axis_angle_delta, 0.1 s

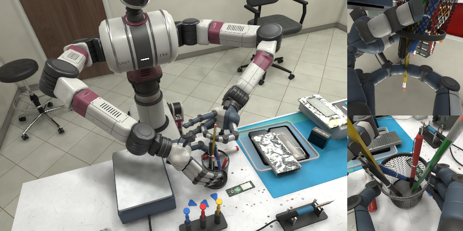R 735 98 74, 32 82 -47, 93 -36 0, 74, tips 0 -48 145, 23 43 147, 0 44 147, -23 44 147. L 703 110 151, 74 -67 7, 68 74 -1, 0, tips 0 11 129, 23 -86 141, 0 -7 131, -23 -86 141. Camera 1143 -87 670, -74 15 -66, 26 96 -8

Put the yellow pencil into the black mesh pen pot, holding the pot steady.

right position: 0.0 0.0 -0.1; rotation: 0.18 0.98 0.00 0.1; gripper: 5.9; thumb: 0.0 0.6 0.0; index: 0.0 -0.4 0.0; middle: 0.0 -0.3 0.0; ring: 0.0 -0.3 0.0
left position: 0.0 0.1 0.0; rotation: 0.01 1.00 -0.01 0.1; gripper: 0.0; thumb: 0.0 0.1 0.0; index: 0.0 -0.1 0.0; middle: 0.0 0.0 -0.1; ring: 0.0 -0.1 0.0
